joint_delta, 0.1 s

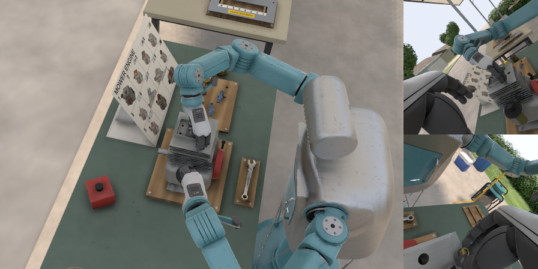R joints 110 22 -72 83 122 -87 -50, 482 -28 1022, 0 0 -100, -45 89 0, 13, tips 15 33 124, 21 61 125, 4 61 125. L joints 106 65 -53 105 123 -73 -20, 479 211 1127, 13 -32 -94, -35 87 -34, 82, tips 15 2 125, 21 -96 126, 4 -96 125. Torso joints 186. Base. Camera 459 779 2169, 1 -59 -81, -99 -14 9

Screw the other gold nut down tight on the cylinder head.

R505399496350540328238500t500501500i500499500m500500500 L499500500500501501499500t500500500i500500500m500499500
